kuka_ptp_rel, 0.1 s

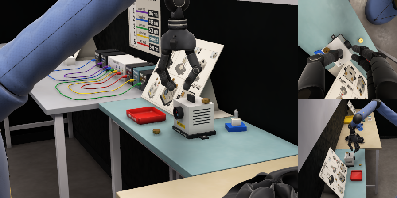R joints 130 14 -108 96 -79 37 25, 724 42 170, 1 0 -100, -81 58 -1, 25, tips 0 -24 176, 15 23 178, -15 23 178. Torso joints 449. Base. Camera 170 -1401 525, 29 92 -25, 95 -31 -3

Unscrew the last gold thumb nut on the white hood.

PTP_REL {A1 -0.01, A2 0.01, A3 -0.54, A4 -0.68, A5 0.04, A6 0.22, A7 9.99}
GRIP(24.7)
